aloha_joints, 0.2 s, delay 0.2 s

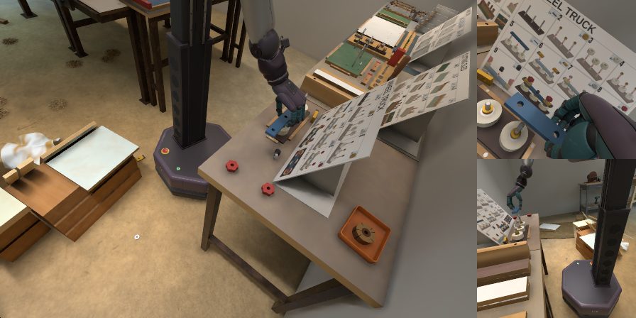R joints 41 69 26 108 -46 -16 -10, 504 -22 947, -3 12 -99, 91 41 2, 25, tips 15 28 124, 22 69 125, 4 67 124, -13 64 121, -28 66 109. Torso joints 927. Base. Camera 790 -554 1412, -39 49 -78, 62 77 17
[0.712, 1.208, 0.459, 1.877, -0.801, -0.272, -0.178, 0.26, 0.015, 0.028, 0.124, 0.022, 0.069, 0.125, 0.004, 0.067, 0.124, -0.013, 0.064, 0.121, -0.028, 0.066, 0.109, 0.927, 0.000, 0.000, 0.000]

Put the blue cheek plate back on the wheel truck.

[0.376, 1.167, 0.330, 1.974, -0.463, -0.483, -0.231, 0.10, 0.018, 0.052, 0.115, 0.021, 0.053, 0.120, 0.004, 0.060, 0.122, -0.012, 0.061, 0.120, -0.028, 0.066, 0.109, 0.927, 0.000, 0.000, 0.000]
